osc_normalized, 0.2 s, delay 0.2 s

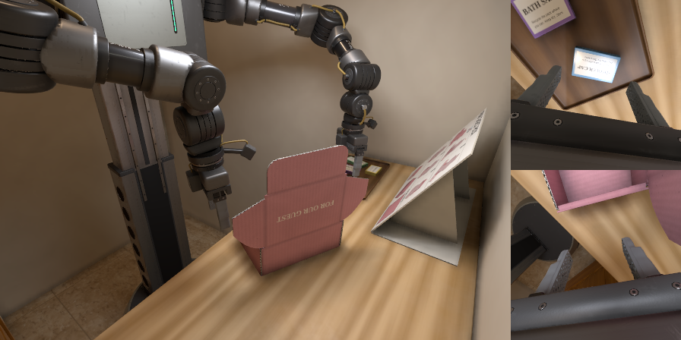R 465 -76 135, 3 8 -100, 94 -35 0, 70. L 496 438 73, 0 -1 -100, 86 -52 0, 91. Base. Camera 887 -366 488, -65 62 -45, 70 71 -3

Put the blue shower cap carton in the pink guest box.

[-0.001, 0.001, -0.004, 0.000, 0.000, 0.000, -0.26, -0.003, 0.003, -0.128, -0.007, -0.008, 0.008, -0.65, 0.000, 0.000, 0.000]
